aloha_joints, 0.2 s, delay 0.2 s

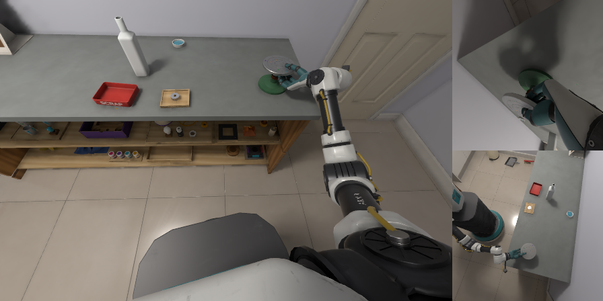R joints 38 37 84 57 -57 155, 700 -433 106, 94 31 13, 14 1 -99, 6, tips 16 43 123, 21 64 125, 4 63 125, -12 62 121, -27 60 109. Torso joints 216. Base. Camera 141 -23 512, 48 -14 -87, -23 -97 3
[0.664, 0.654, 1.473, 0.998, -0.997, 2.703, 0.06, 0.016, 0.043, 0.123, 0.021, 0.064, 0.125, 0.004, 0.063, 0.125, -0.012, 0.062, 0.121, -0.027, 0.060, 0.109, 0.216, 0.000, 0.000, 0.000]

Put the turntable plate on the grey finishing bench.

[0.699, 0.682, 1.521, 0.996, -1.053, 2.759, 0.00, 0.019, 0.069, 0.109, 0.020, 0.047, 0.119, 0.004, 0.056, 0.122, -0.012, 0.057, 0.119, -0.027, 0.060, 0.109, 0.216, 0.000, 0.000, 0.000]
